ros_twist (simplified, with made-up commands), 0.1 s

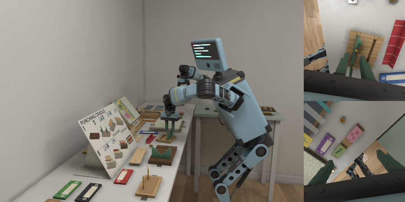R 344 -397 216, 1 0 -100, -69 -73 0, 110. L 466 266 65, 0 1 -100, 93 -36 -1, 28. Base. Camera 474 1793 562, 7 -98 -19, -100 -7 -1

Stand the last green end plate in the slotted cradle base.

right_twist: {linear: {x: 0.000, y: 0.000, z: 0.000}, angular: {x: 0.00, y: 0.00, z: 0.00}}
right_gripper: {position: 0.110}
left_twist: {linear: {x: -0.001, y: -0.001, z: -0.096}, angular: {x: 0.00, y: 0.00, z: 0.00}}
left_gripper: {position: 0.028}
cmd_vel: {linear: {x: 0.000, y: 0.000}, angular: {z: 0.00}}
